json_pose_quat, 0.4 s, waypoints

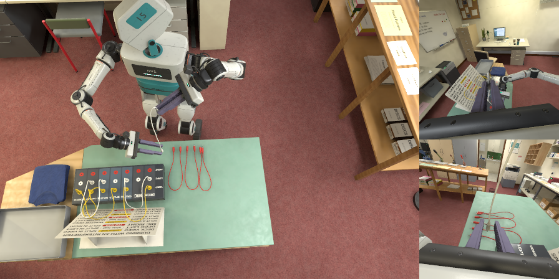R 523 106 159, -12 87 -47, 99 14 0, 30. L 501 164 575, 46 -73 -50, -84 -54 0, 11. Base. Camera 962 401 1507, -37 -3 -93, -15 99 2
{"right": {"position": [0.523, 0.106, 0.159], "rotation": [0.387, -0.562, -0.648, -0.339], "gripper": 0.030}, "left": {"position": [0.501, 0.164, 0.575], "rotation": [0.241, 0.761, -0.415, 0.437], "gripper": 0.011}, "base": [0.000, 0.000, 0.000]}

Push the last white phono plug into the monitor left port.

{"right": {"position": [0.523, 0.109, 0.157], "rotation": [0.387, -0.562, -0.647, -0.340], "gripper": 0.000}, "left": {"gripper": 0.000}}
